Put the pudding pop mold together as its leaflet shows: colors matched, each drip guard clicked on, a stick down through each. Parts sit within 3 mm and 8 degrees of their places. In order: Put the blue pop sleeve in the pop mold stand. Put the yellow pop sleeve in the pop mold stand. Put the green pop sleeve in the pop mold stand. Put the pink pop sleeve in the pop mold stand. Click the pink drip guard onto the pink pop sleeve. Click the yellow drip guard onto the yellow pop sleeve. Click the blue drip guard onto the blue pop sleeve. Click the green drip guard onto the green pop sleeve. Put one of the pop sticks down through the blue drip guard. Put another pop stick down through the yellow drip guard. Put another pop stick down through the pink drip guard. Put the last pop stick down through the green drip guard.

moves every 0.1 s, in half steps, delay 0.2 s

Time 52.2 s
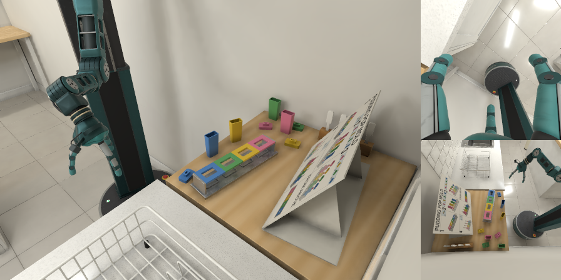C535 R405637422500600497417502556148t500416653i573542653m427542653e388591499

hold
R518494509497496500500t500506500i495497500m505497500
R545484522493488498500t500512500i490494500m510494500
R572476536486482496500t500511500i490494500m510494500
R589470543483478496500t500509500i491495500m509495500
R594468546483476496500t500506500i491495500m509495500
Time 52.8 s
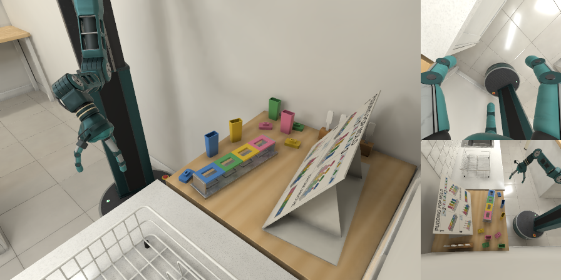C535 R413635426502600492414506550130t500427653i564537653m437537653e390593503

R596468545485476494500t500505500i491495500m509495500
R596468545484476493500t500505500i491495500m509495500
R594468543484476493500t500507500i491495500m509495500
R594468546482474494500t500508500i491495500m509495500
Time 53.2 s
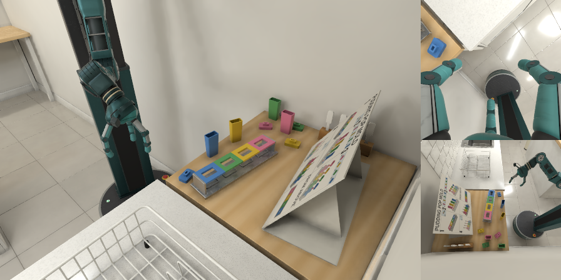C535 R433628435507598481407514534109t500434653i553531653m447531653e394596512

R594468546482476494500t500508500i490494500m510494500
R594468546485476494500t500508500i490494500m510494500
R594468543485476494500t500508500i496498500m504498500
R594468543484476493500t500508500i495497500m505497500
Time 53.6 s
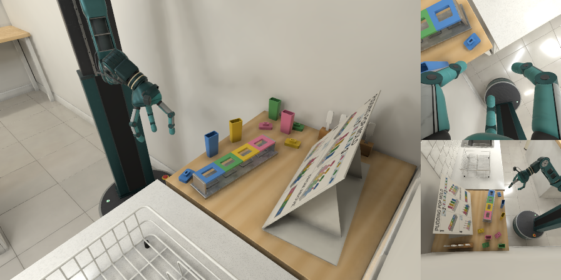C535 R453621444515594470403520515085t500444653i542524653m458524653e399597517

R594468543482476494500t500509500
R592468543482476494500t500503499i494497499m506496499
R587470541485476494500t500513498i481489495m519489495
R575474536488480495500t500504500i500500499m500500499
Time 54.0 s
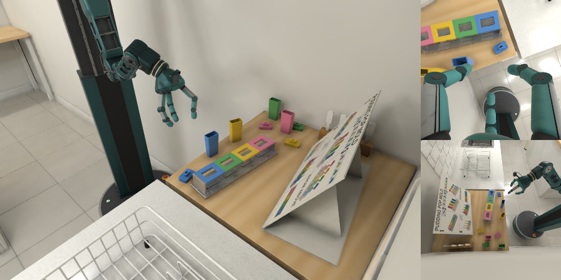C535 R472615453524590462403524496071t500454653i537521653m463521653e404597519

R557482527490484495500i505503501m495503501
R535488517495490497500
hold
Rt500499500
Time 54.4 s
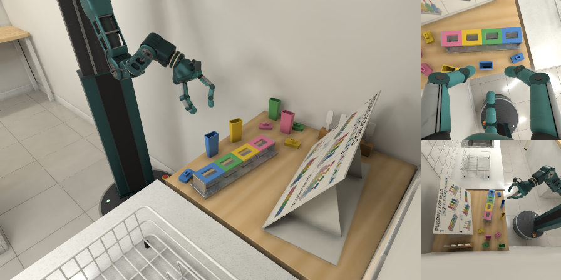C535 R485610459530586459405525483066t500458653i536521652m464521652e408596519

hold
R500500500
R506516498
R512540492
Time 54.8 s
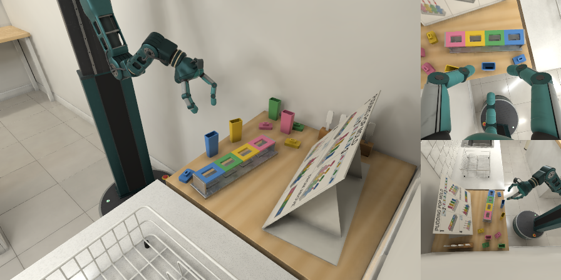C535 R485610459531586459405526482069t500457653i537521653m463521653e408596519

R517560489
R518568487
R517572489
R514572491499502498500
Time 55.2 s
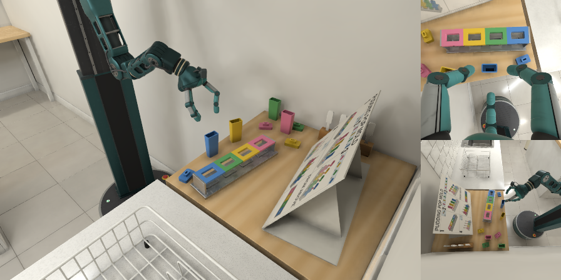C535 R488619457531586459405526483069t500457653i537521653m463521653e408596520

R508566494
R503558497
R500544500
R498532501
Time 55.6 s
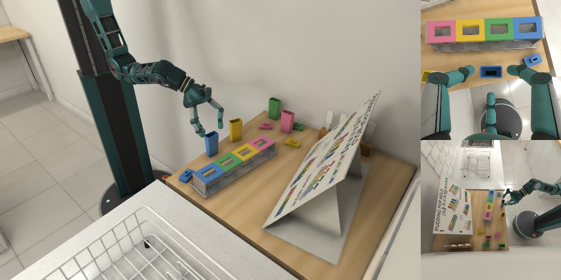C535 R491633455531586459405526483069t500457653i537521653m463521653e408596521

R500518500
R499508498
hold
Rt500501500i499500500m501500500
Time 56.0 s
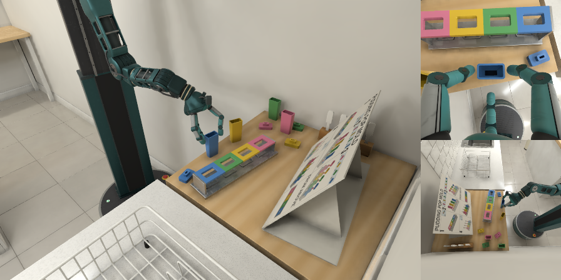C535 R491639455531586458405526483069t500457653i537521653m463521653e407597521

Rt500506500i495497500m505497500
Rt500512500i490494500m510494500
Rt500503499i496497499m505497499
Rt500507498i491495497m509495497
Rt500501500i499500500m503498500
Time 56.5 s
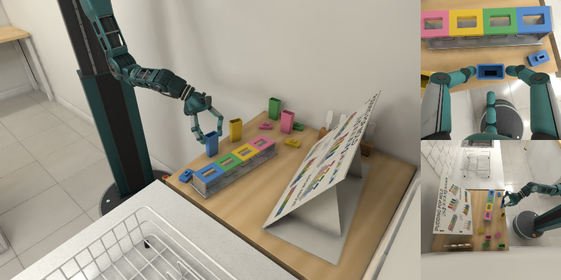C535 R490639455531586458405526483054t500465653i531518653m469518653e407597521

Rt500503500i498499500m502499500
Rt500505499i494496499m504498499
Rt500509498i488493497m509495497
Ri489494496
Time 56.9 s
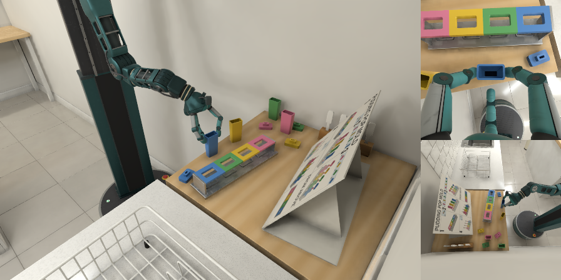C535 R490639455531586458405526483049t500466652i530517652m473515652e407597521

Rt500510497i488493496m506496498
hold
hold
R500474497
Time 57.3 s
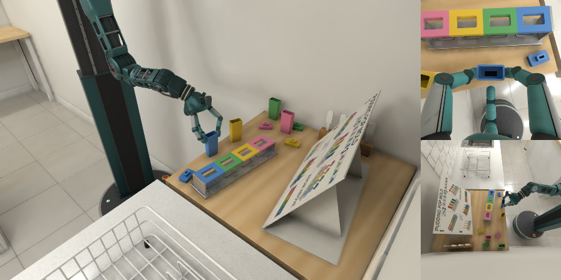C535 R490639455531586458405526483041t500467652i528516652m482510649e407597521

R500450487
R500432463500498500500
R496432440
R496434424500498500500
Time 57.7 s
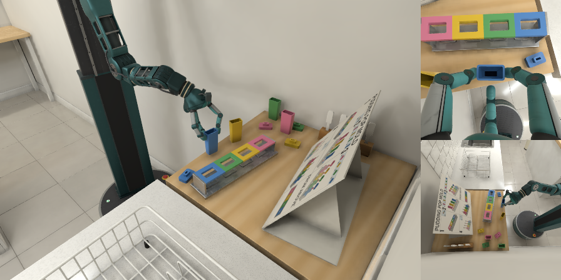C535 R490632454531586459405526483040t500467652i528516652m483510648e409596518

R495442420500498500500
R496460415
R496478412500498500500
R496500415
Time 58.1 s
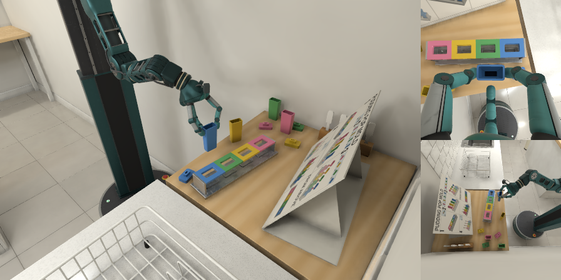C535 R490620438532586459405526481040t500467652i528516652m483510648e414589506

R494514421498498501500
R495518436
R498514454499498498500
R499508477
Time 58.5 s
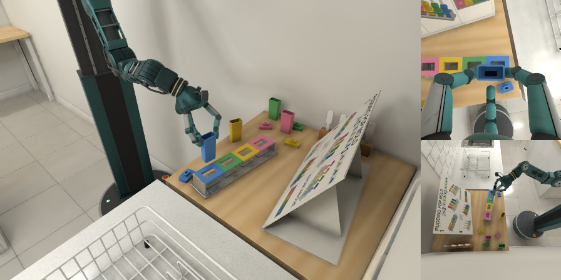C535 R488620421531586459405525480040t500467652i528516652m483510648e417581494

hold
hold
hold
R502518499
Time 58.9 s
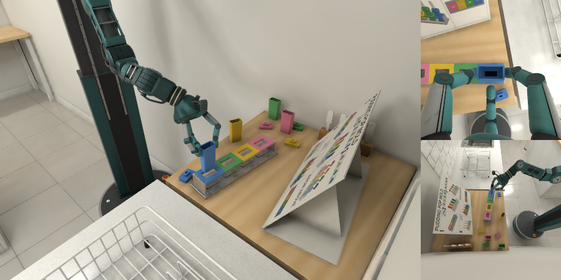C535 R488622417532585460406526479040t500467652i528516652m483510648e417579492

R502536496499498498500
R502546496
R502542499
R501540502
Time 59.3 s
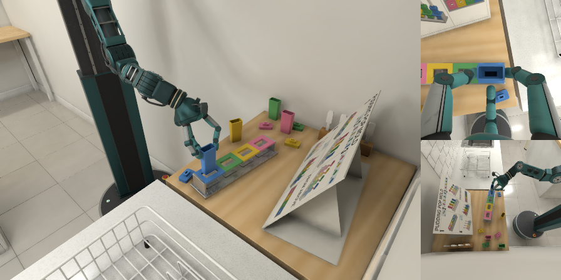C535 R489626416533585459406527479040t500467652i528516652m483510648e417579492

R500534503
R498526501
R500520500
R499512498
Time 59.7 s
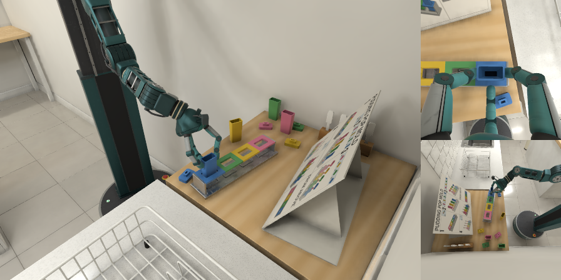C535 R489634417533585459406527478040t500467652i528516652m483510648e418578491

R500504500
hold
Ri489494496
Rt500507498i491496497
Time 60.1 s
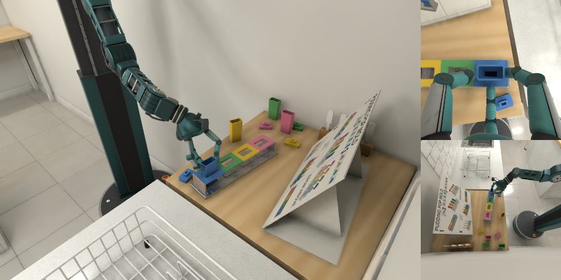C535 R489636416533585459406527478040t500467652i528516652m483510648e418577490

Rt500502499i497499499
Rt500499500i501500500
Rt500499500m499501500
Rt500498500i501501500m498501500
Rt500498500i502501500m497502500
Rt500494500i505503500m492505501
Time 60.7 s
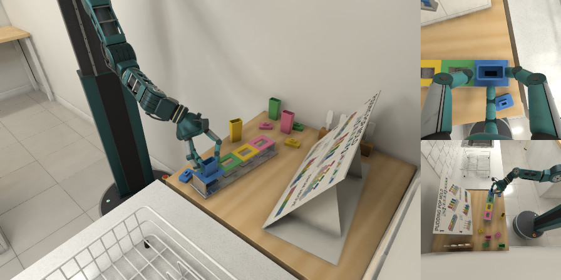C535 R489636416533585459406527478043t500465652i530517652m482510648e418577490

Rm488507503
Rt500497500i503502500m488507503
Rt500501500m491505502
R500496500t500501500m495503501
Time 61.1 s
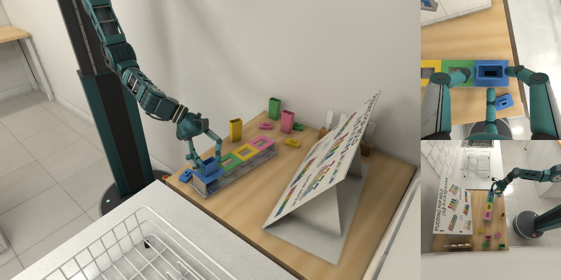C535 R489636416533585459406527478057t500459652i534520652m473516650e418577490

R500472500501500502500
R504448507506500500500t500502500i498499500m500500501
R516444534517504496500t500503500i497498500m503498500
R526456565530506493500t500506499i492496499m507496499
